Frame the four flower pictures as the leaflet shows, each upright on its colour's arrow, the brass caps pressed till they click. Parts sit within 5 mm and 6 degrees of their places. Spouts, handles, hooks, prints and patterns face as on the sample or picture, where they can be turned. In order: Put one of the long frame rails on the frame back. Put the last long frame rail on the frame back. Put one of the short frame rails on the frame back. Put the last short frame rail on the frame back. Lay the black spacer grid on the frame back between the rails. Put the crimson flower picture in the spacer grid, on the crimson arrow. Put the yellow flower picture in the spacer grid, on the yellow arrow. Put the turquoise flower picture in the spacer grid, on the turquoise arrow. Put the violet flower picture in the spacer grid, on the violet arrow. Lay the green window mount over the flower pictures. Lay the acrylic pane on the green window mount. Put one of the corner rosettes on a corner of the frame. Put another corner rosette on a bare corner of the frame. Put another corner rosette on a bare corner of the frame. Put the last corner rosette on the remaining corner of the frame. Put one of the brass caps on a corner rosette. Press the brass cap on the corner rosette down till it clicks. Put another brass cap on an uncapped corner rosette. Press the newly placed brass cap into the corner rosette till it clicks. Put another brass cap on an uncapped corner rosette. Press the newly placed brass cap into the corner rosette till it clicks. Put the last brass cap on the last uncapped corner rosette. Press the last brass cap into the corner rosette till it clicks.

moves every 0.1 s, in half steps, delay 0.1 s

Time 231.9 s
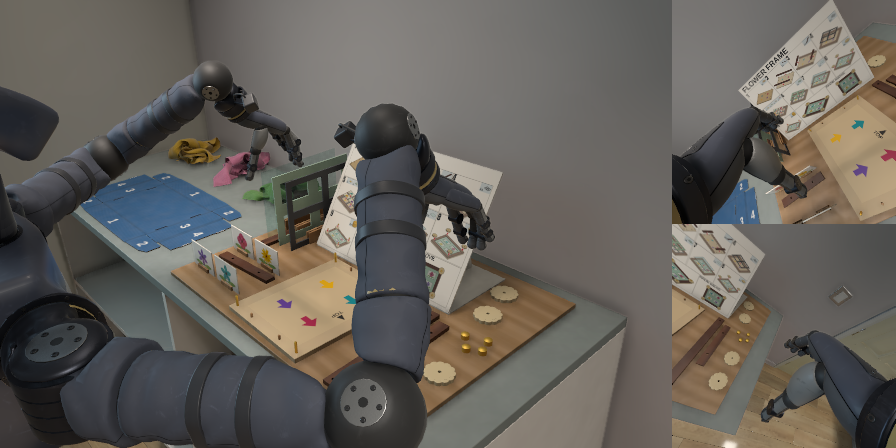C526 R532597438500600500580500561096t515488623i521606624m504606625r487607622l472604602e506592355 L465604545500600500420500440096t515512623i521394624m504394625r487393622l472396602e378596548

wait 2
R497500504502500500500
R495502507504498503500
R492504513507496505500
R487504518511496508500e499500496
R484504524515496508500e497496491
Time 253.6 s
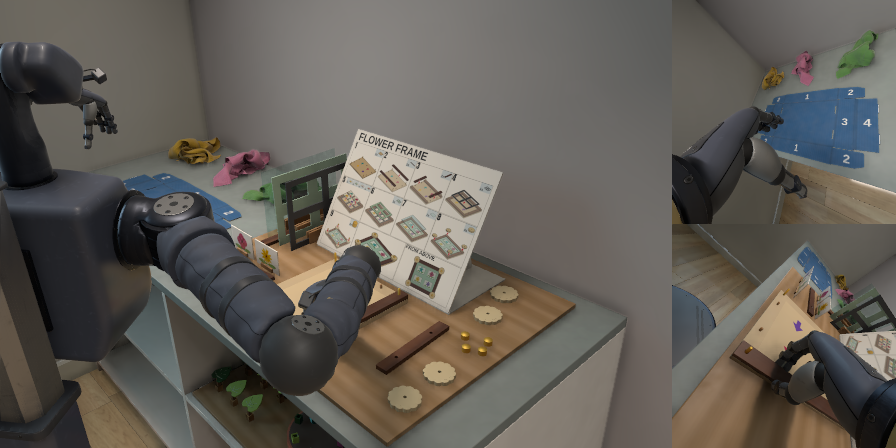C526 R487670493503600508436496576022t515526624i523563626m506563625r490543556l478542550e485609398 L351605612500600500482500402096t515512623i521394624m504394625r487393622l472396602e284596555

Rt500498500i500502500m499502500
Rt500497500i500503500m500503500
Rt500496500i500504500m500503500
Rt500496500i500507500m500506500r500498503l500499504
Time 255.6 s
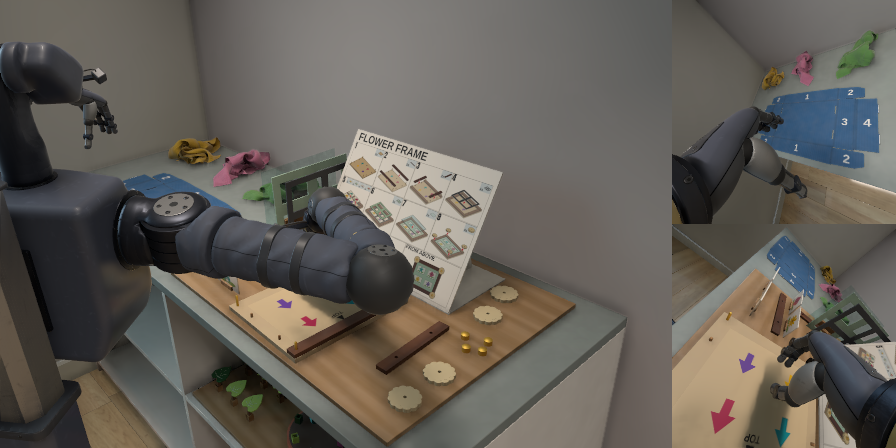C526 R473656532503600505447497585034t515522625i523571625m506571626r490541566l479538559e514602436 L351604612500600500482500402096t515512623i521394624m504394625r487393622l472396602e284596555

R431472580498516502500
R431470580498518502500
R431472580498518502500
R429472580500518502500
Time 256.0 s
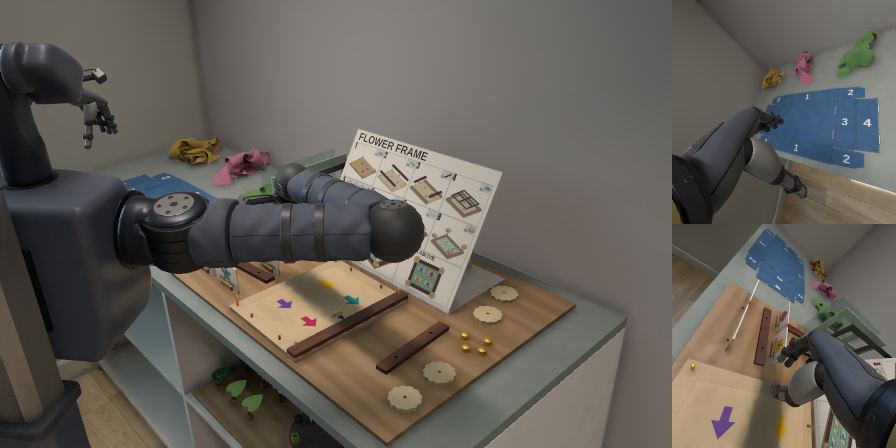C526 R457649551503600502459499591034t515522625i523571625m506571626r490541566l479538559e519597464 L351604612500600500482500402096t515512623i521394624m504394625r487393622l472396602e284596555

R431472580500518502500
R431474580500518502500e470468629
R429476578498518502500
R428478574498518502500
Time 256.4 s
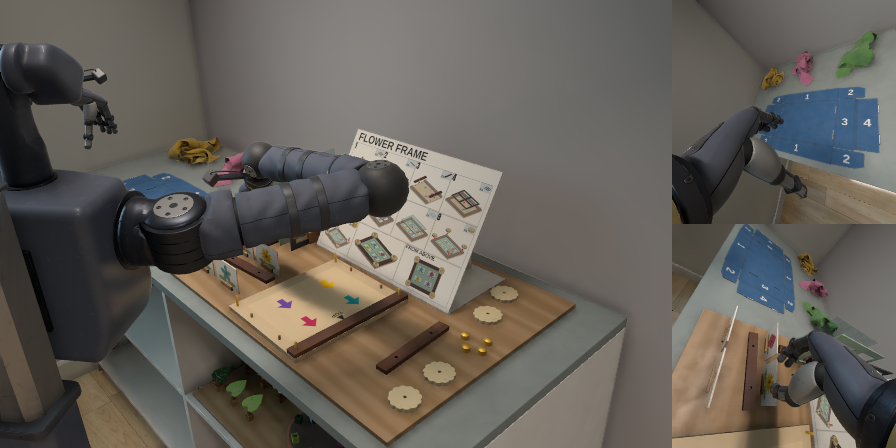C526 R444645566502600501470500595034t515522625i523571625m506571626r490541566l479538559e513591492 L351605612500600500482500402096t515512623i521394624m504394625r487393622l472396602e284596555

R432490558500520502500
R443504540500522502500
R469504519500514502500
R489502506
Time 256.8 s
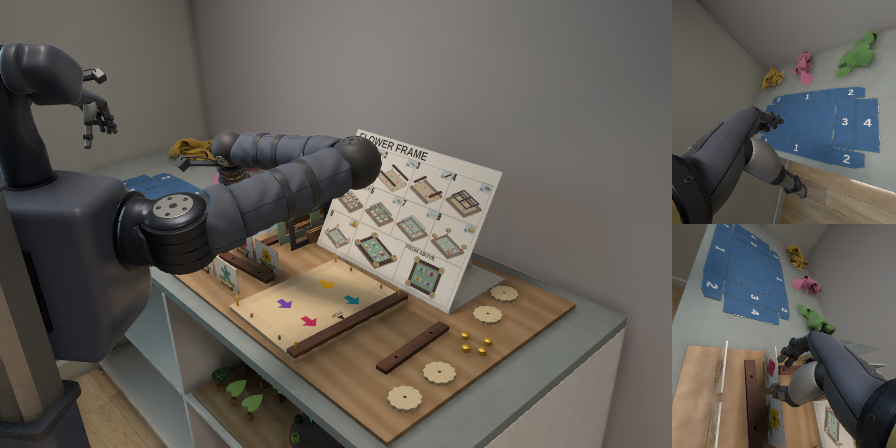C526 R432644576501600500483500599034t515522625i523571625m506571626r490541566l479538559e505589508 L350605612500600500482500402096t515512623i521394624m504394625r487393622l472396602e284596555

hold
hold
R502500498
hold
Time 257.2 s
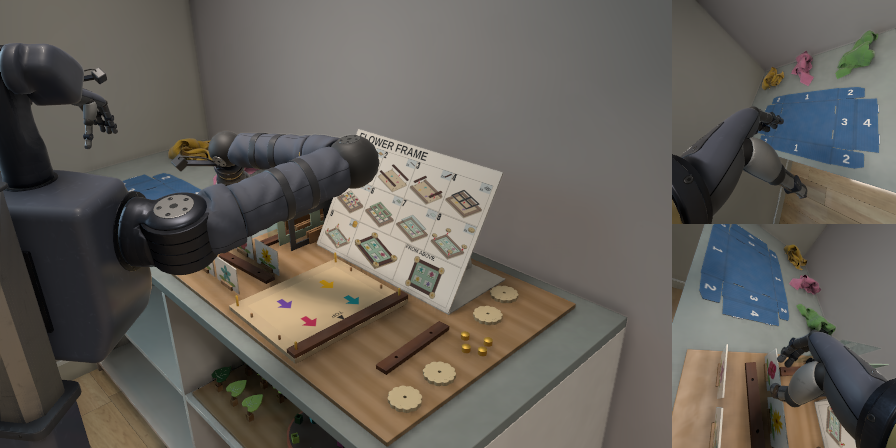C526 R432644576501600500483500599034t515522625i523571625m506571626r490541566l479538559e505589508 L351604612500600500482500402096t515512623i521394624m504394625r487393622l472396602e284596555

R511504508500506500500
R529512521500516500500
R536514526500526500500
R526510518500532500500e492498511
